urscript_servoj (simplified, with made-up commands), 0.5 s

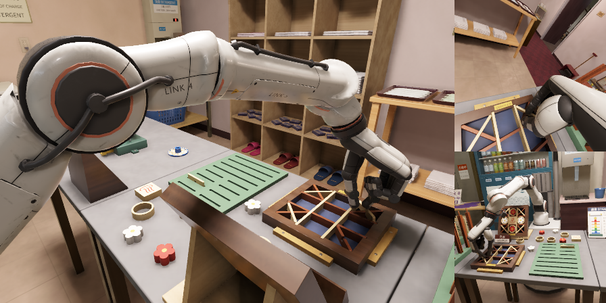R joints 8 42 60 -43 63 36, 823 -173 55, -3 6 -100, 64 -76 -6, 0, tips 21 50 177, 23 78 177, 9 62 106, -14 57 94, -30 55 85. Torso joints 304. Base. Camera 237 -324 416, 64 65 -40, 71 -71 -2
servoj([0.1480, 0.7327, 1.0487, -0.7532, 1.1049, 0.6198])
rq_move(255)
set_thumb([0.021, 0.050, 0.177])
set_index([0.023, 0.078, 0.177])
set_middle([0.009, 0.062, 0.106])
set_ring([-0.014, 0.057, 0.094])
set_little([-0.030, 0.055, 0.085])
set_torso([0.304])
set_base([0.000, 0.000, 0.0000])

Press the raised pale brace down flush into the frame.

servoj([0.1476, 0.7495, 1.0492, -0.7483, 1.1119, 0.6151])
rq_move(244)
set_thumb([0.022, 0.050, 0.177])
set_index([0.021, 0.094, 0.181])
set_middle([0.009, 0.062, 0.105])
set_base([0.000, 0.000, 0.0002])
